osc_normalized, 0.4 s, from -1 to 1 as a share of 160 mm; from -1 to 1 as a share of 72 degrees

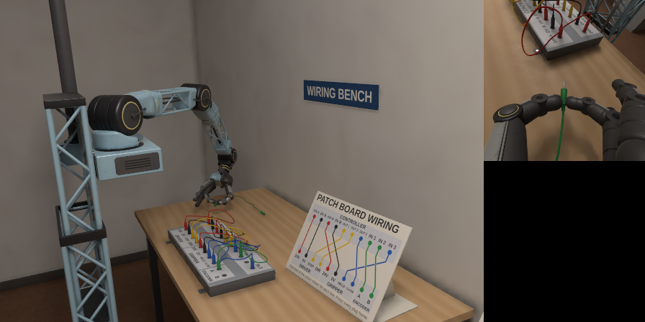R 532 394 64, -49 -55 -67, -82 56 14, 5, tips 0 -16 158, 30 95 176, 0 12 159, -30 94 176. Base. Camera -149 -1488 765, 39 89 -24, 91 -41 -5

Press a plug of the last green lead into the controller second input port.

[0.041, -0.057, 0.580, 0.020, -0.013, -0.051, 1.00, 0.000, 0.025, -0.011, 0.000, 0.000, 0.000, 0.000, -0.032, -0.017, 0.000, 0.000, 0.000, 0.000, 0.000, 0.000]
